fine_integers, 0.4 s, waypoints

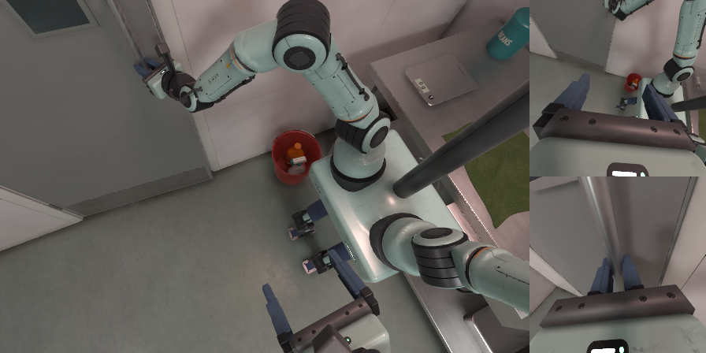R 430 -565 1045, 45 -85 -26, -88 -47 0, 22. L 298 85 1243, -1 -79 -61, -99 -5 9, 94. Camera 366 63 1664, -17 -31 -93, -92 39 4
42961,-56488,104510,17888,-10796,13747,2158,29817,8456,124296,17396,-15815,7607,9400

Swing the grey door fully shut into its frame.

42341,-60868,104608,18183,-10505,13969,37,29883,8486,124288,17400,-15812,7594,9400
